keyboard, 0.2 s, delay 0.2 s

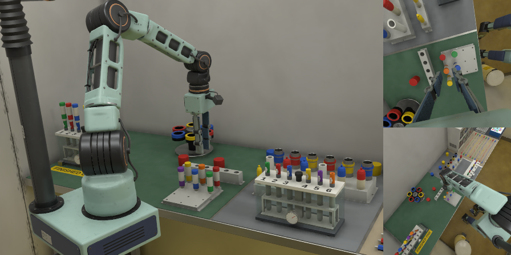R -9 614 1617, -1 100 -1, -51 -1 -86, 32. Base. Camera 1640, -2 32 95, 100 7 0

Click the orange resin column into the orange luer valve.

> a1 f17 w1
